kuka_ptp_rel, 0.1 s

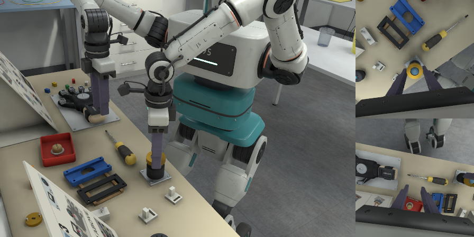R joints 132 45 -120 113 -63 81 -99, 401 -201 123, 0 0 -100, 38 93 0, 42. L joints 140 -4 -145 94 156 -53 173, 439 35 69, 0 1 -100, -80 -60 0, 53. Torso joints 245. Base. Camera 1018 432 616, -74 -43 -52, -54 84 7

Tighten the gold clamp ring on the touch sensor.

R: PTP_REL {A1 0.01, A2 0.04, A3 -0.01, A4 0.06, A5 -0.03, A6 -0.02, A7 0.02}
L: PTP_REL {A1 -0.19, A2 -0.23, A3 -0.20, A4 0.13, A5 0.05, A6 0.46, A7 0.01}
L: GRIP(43.4)
